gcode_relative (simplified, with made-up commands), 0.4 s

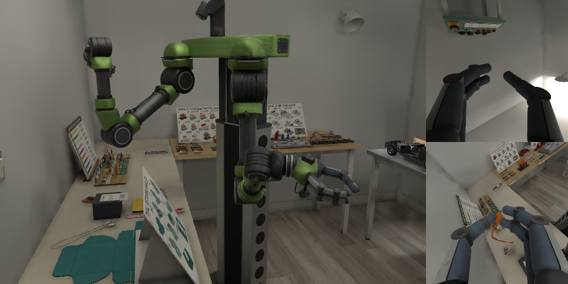R 345 -388 607, -61 -58 -53, -54 80 -26, 6, tips 0 -9 145, 12 18 147, -12 10 145. L 260 722 359, 0 98 -21, -97 5 23, 21, tips 0 20 145, 12 -18 146, -12 -19 146. Base. Camera 995 1099 672, -63 -74 -24, -76 65 -1

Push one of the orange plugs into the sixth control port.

T1 G91 G1 X-39.4 Y-32.8 Z-33.8 A-1.4 B2.4 C-4.2 S0.0
